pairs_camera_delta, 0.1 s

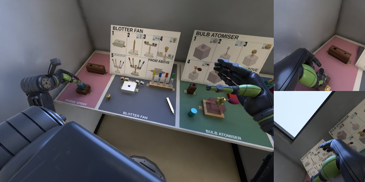R 231 -49 329, -83 -42 38, 56 -70 45, 96, tips 15 -12 123, 21 106 124, 4 106 125, -13 107 122, -28 104 102. L -333 -66 623, 45 15 88, 67 59 -45, 15, tips 15 -26 124, 15 -67 125, 6 -45 72, -10 -40 66, -22 -40 58. Base. Camera 557, 0 -62 -79

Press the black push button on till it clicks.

R: position x=+0 y=+0 z=+0 rotation rx=-0.1 ry=+0.0 rz=+0.0 | L: position x=+0 y=-3 z=-4 grip=-1 thumb thumb_x=+1 thumb_y=+0 thumb_z=+0 index index_x=+0 index_y=+0 index_z=+0 middle middle_x=+0 middle_y=+1 middle_z=+1 ring ring_x=+0 ring_y=+0 ring_z=+0 little little_x=+0 little_y=+0 little_z=+0
